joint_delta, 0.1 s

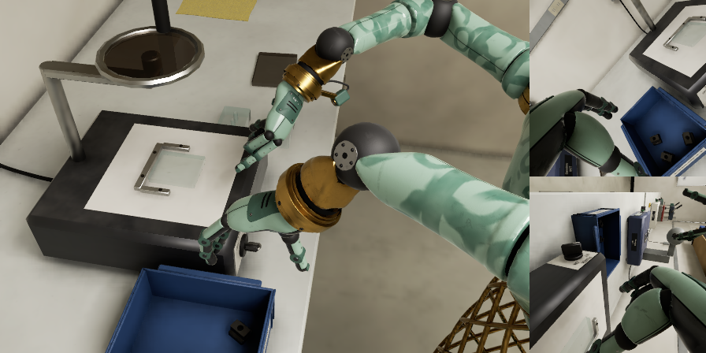R joints 101 48 85 97 -87 -36 -54, 515 -100 186, 71 -1 -71, 1 100 0, 60, tips 13 -11 103, 13 87 104, 5 37 62. L joints 154 34 41 102 109 55 -128, 444 161 261, 0 0 -100, -100 0 0, 81, tips 13 10 103, 18 -89 104, 3 -89 105. Torso joints 706. Camera 366 499 723, 14 -70 -70, -98 -19 -1

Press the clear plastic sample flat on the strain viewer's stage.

R476481496462512518466483t500513501i500487501m500500500 L499500500499500500499500
